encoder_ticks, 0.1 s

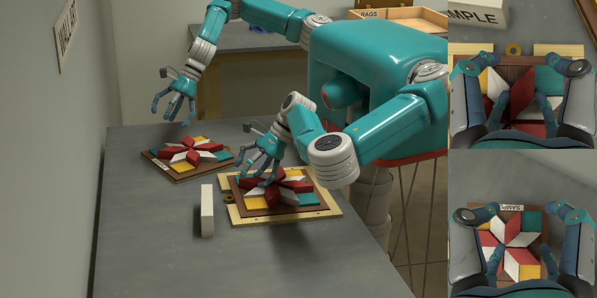R joints 93 77 -98 117 -114 46 14, 526 -279 136, 56 15 -82, -38 -83 -41, 81, tips 0 -47 123, 47 0 123, 0 47 123, -47 0 123. L joints 70 27 -76 123 -143 96 49, 394 23 61, 56 -12 -82, 43 -81 41, 70, tips 0 48 123, 47 0 123, 0 -36 124, -36 0 124. Torso joints 436. Base. Camera 929 1269 759, -31 -85 -42, -93 35 -2
3103,2924,937,3382,748,2569,2205,81,0,-47,123,47,0,123,0,47,123,-47,0,123,2846,2350,1183,3450,418,3145,2605,70,0,48,123,47,0,123,0,-36,124,-36,0,124,436,0,0,2048

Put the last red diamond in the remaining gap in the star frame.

3103,2924,937,3382,748,2569,2205,81,0,-47,123,48,0,123,0,48,123,-48,0,123,2847,2351,1184,3450,420,3146,2604,83,0,49,123,48,0,123,0,-48,123,-48,0,123,436,0,0,2048
